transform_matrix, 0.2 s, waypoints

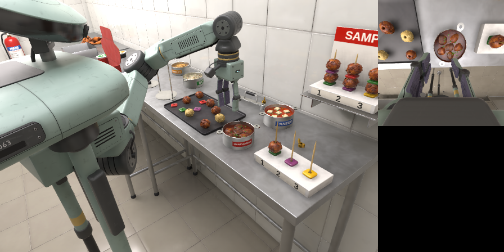R 599 -151 147, 0 0 -100, -32 -95 0, 48. Base. Camera -48 -569 536, 62 59 -52, 64 -76 -10
matrix: 0.946 -0.324 0.005 0.599 -0.324 -0.946 -0.004 -0.151 0.006 0.003 -1.000 0.147; gripper: 0.048
base: 0.000 0.000 0.000

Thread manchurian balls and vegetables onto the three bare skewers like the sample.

matrix: 0.946 -0.324 0.002 0.607 -0.324 -0.946 0.001 -0.088 0.001 -0.002 -1.000 0.118
